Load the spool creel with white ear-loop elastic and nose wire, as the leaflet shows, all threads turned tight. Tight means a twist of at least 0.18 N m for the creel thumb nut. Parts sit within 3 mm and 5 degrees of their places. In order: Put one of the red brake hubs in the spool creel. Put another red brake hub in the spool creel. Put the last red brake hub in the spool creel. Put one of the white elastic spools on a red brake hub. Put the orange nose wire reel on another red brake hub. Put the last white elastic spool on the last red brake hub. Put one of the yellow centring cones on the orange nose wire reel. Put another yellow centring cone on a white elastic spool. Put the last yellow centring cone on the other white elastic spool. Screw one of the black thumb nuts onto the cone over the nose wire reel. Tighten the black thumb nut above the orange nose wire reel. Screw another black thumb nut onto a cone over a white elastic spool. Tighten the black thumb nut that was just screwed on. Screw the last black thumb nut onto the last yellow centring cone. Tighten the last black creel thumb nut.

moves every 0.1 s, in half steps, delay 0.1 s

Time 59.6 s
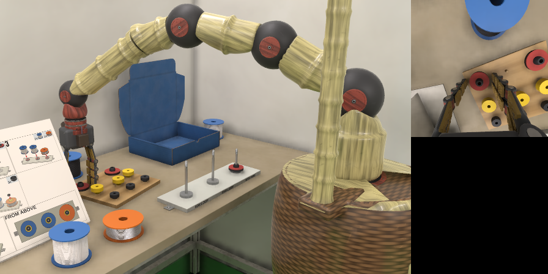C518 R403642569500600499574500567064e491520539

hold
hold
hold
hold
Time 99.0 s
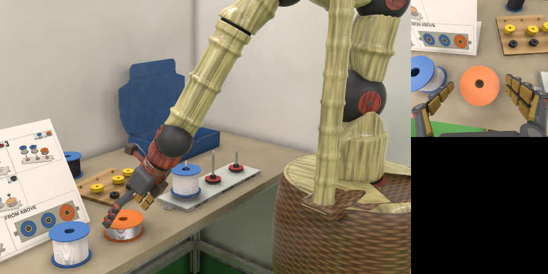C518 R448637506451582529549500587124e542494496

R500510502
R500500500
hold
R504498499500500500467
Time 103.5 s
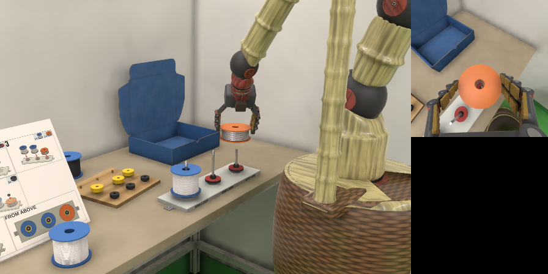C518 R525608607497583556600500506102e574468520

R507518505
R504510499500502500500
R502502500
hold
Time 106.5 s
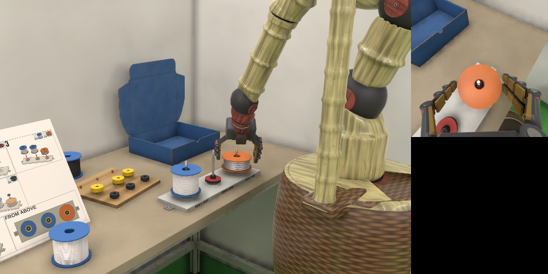C518 R527633608498583556600500504117e568489527

hold
hold
R502484498
R499466496
R492444492500496500500
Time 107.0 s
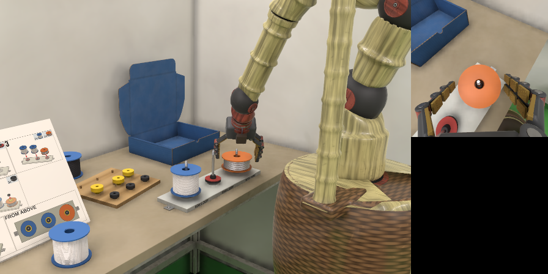C518 R527632608498583556600500504120e568488527

R484430481500492500500
R464428459500486500500
R446438438500480500500
R430456425500476500500
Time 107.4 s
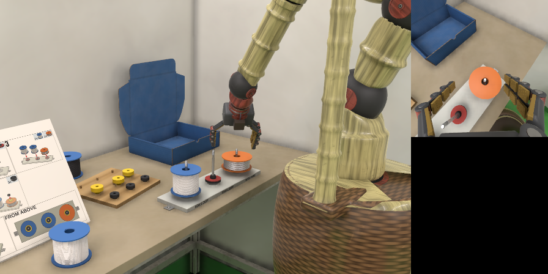C518 R521618602494582556599500511120e571478522

R423470420500474500500
R422480417498472500500
R424482414498470500500
R424482414498470500500e497490478
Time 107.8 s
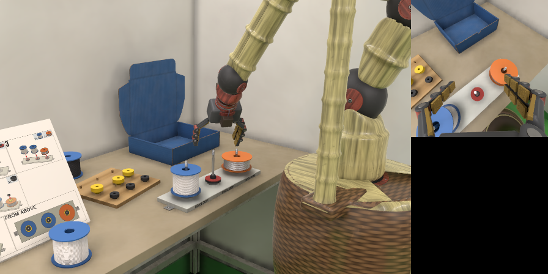C518 R506613585484582555596499529120e571473515

R424482414498468500496
R424484412498470502500
R426486412498470502500
R427486409498470502500
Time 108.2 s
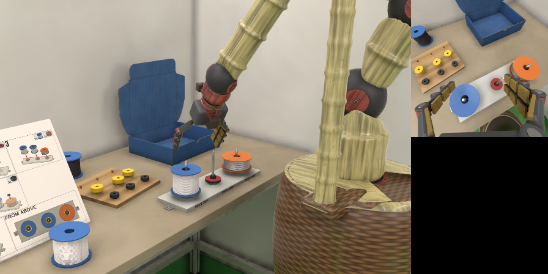C518 R490610567473582551588499547120e571471511

R427488409498470502500
R429492409498470502500
R429496407498472502500
R431496407500472502500
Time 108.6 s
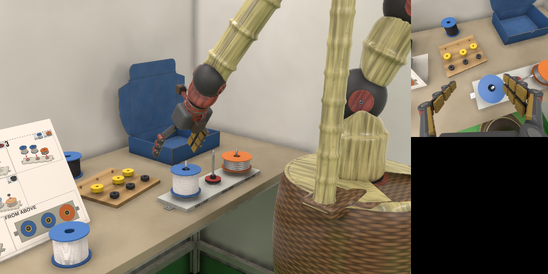C518 R476608549463582545577499564116e567471507

R430500405500472502500
R432504404500472502500
R434506404498474502500
R434506404499476504500
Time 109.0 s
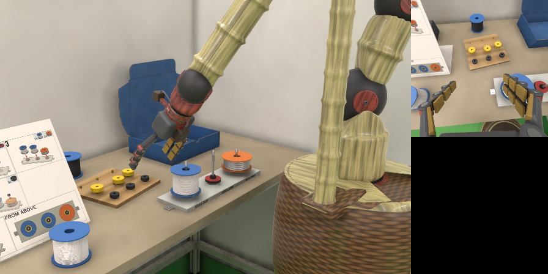C518 R461609530455581539564499577116e561472504

R436506403499476504500
R438508403498476502500
R436506401498476500500
R436506401498478500500
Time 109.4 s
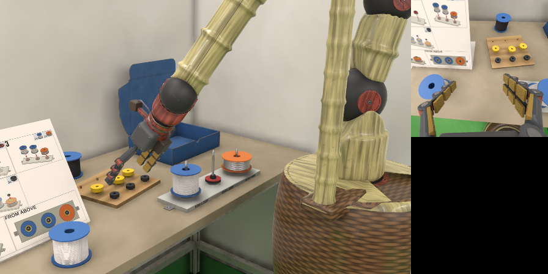C518 R449611510449580531551499586116e553475499

R438506401498478500500
R439506401498480498500
R440506403498480498500
R444510410498484498500
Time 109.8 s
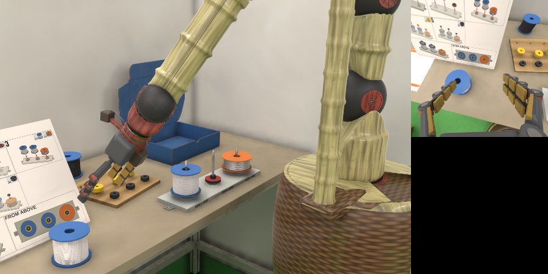C518 R436612490447581524539499592116e542478492

R453512424496486499500
R468516448496490501500
R486522472498494500500
R497520488
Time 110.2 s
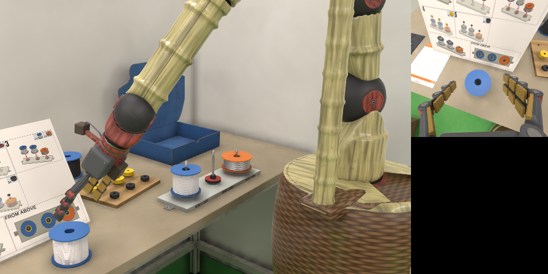C518 R427616476446582518532500595116e533481486

R501514496
hold
hold
hold
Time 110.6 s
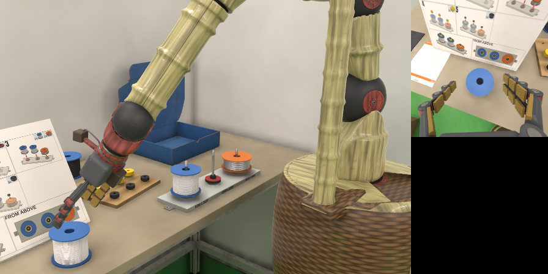C518 R426619475446582518531500595116e531484485

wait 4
R500508502
R497518503
R493532506500502500500
R491538504500504502500
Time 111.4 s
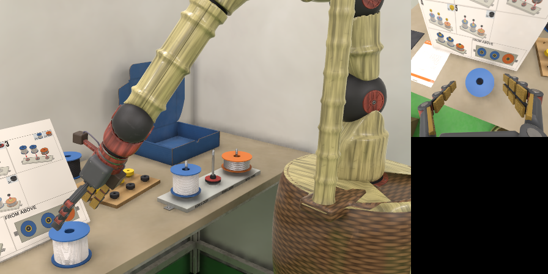C518 R426621476446582518531500595116e530485485

R493540506
R493530504
R495524503
R497520503
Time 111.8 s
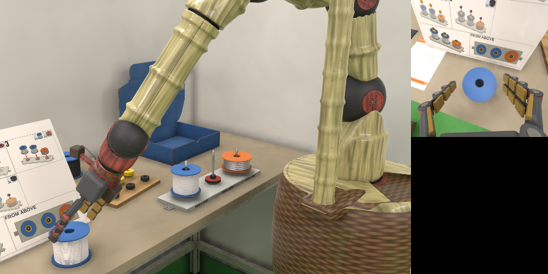C518 R423629476446582519533500595116e526492484

R498510502
hold
hold
R504496499500500500463
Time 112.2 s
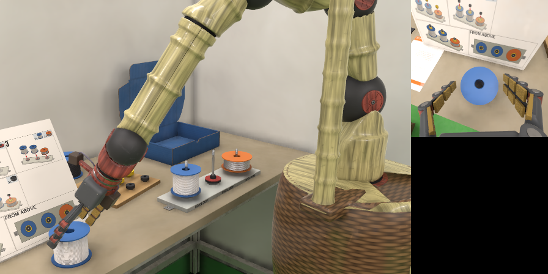C518 R422632477446582519533500595116e525495484

hold
hold
hold
hold
hold
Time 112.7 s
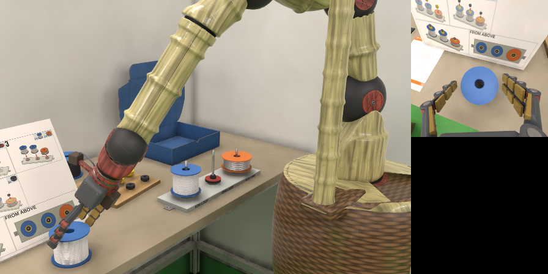C518 R423632477446582519533500595109e525495484

hold
hold
hold
hold
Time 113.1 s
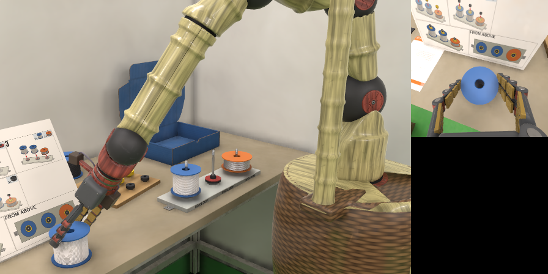C518 R423632477446582519533500595090e525495484

hold
hold
R502482502e500496500
R505466503e507486503
R511440512500502500500
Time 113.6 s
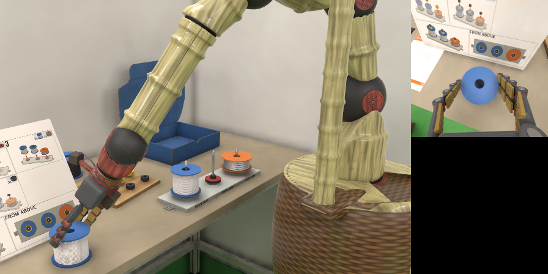C518 R423632477446582519533500595090e525494484

R522424526500506500500
R540426553500510500500
R555438574500512500500
R566450588500514500500
